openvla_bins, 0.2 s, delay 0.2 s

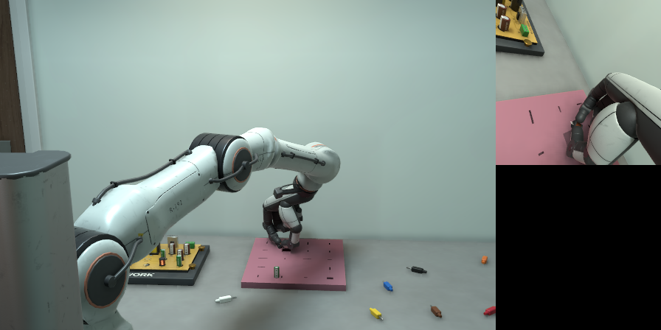R 92 219 1592, 5 96 27, -55 -20 81, 0, tips 24 50 154, 26 80 157, 9 63 94, -15 59 84, -31 58 76. Base. Camera 593, -3 -97 -23

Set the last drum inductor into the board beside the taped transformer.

128 127 128 128 128 128 0 128 128 128 128 128 128 128 128 128 128 128 128 128 128 128 128 128 128
